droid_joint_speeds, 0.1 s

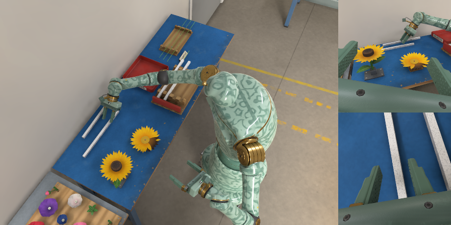R joints 73 38 -33 63 -128 84 -64, 733 -316 54, 46 47 -75, 70 -71 -1, 42. L joints 31 45 25 136 -96 77 -55, 458 228 313, 51 -86 -7, -83 -47 -31, 110. Torso joints 164. Base. Camera 622 755 1621, -13 -53 -84, -96 29 -4

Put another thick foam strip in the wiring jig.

[0.15, -0.33, -0.07, -0.53, -0.03, -0.20, -0.14, 0.62, 0.00, 0.00, 0.00, 0.01, 0.00, 0.00, 0.01, 0.00, 0.000, 0.000, 0.000, 0.00]
